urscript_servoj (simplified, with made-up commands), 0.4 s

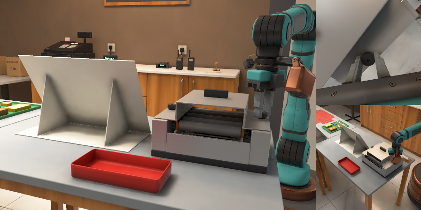R joints -13 5 95 0 80 -68, 692 148 112, 0 0 -100, -99 15 0, 28. Camera 1440 533 296, -66 -73 -21, -75 67 3
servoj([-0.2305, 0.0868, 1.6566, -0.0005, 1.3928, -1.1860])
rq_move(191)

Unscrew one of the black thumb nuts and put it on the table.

servoj([-0.2280, 0.0868, 1.6574, 0.0008, 1.3933, -2.1904])
rq_move(255)
